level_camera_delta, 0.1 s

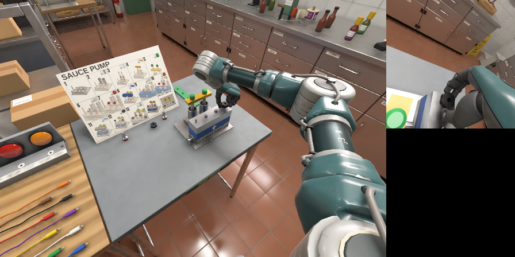R 133 486 559, -1 100 0, 95 1 31, 26, tips 14 26 124, 24 67 125, 6 66 125, -10 40 59, -22 39 53. Base. Head -23 49. Camera 1472, 0 75 66, 100 0 0

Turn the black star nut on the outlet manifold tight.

R501500499500447500504t500499500i500502500m500503500r500500500l500500500 B500500500
